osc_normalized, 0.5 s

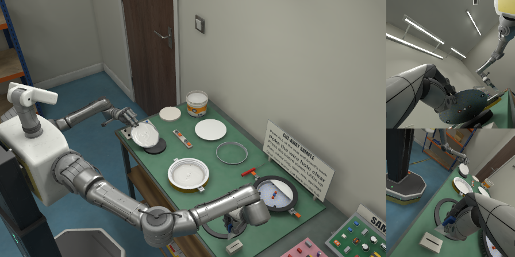R 414 -713 126, -1 -3 -100, 27 96 -3, 3, tips 17 40 134, 26 59 135, 6 60 135, -11 46 60. L 582 70 99, 8 -95 -30, -3 29 -96, 0, tips 17 -40 133, 25 -52 135, 7 -52 134, -11 -47 60. Base. Camera -311 -1176 1402, 55 51 -66, 68 -73 0

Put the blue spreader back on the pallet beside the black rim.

[-0.004, -0.055, -0.016, 0.019, 0.085, 0.000, 1.00, 0.000, 0.000, 0.000, 0.000, 0.000, 0.000, 0.000, 0.000, 0.000, 0.000, 0.000, 0.000, 0.000, 0.000, 0.000, 0.000, 0.000, 0.000, 1.00, 0.000, 0.000, 0.000, 0.000, 0.000, 0.000, 0.000, 0.000, 0.000, 0.000, 0.000, 0.000, 0.000, 0.000, 0.000]
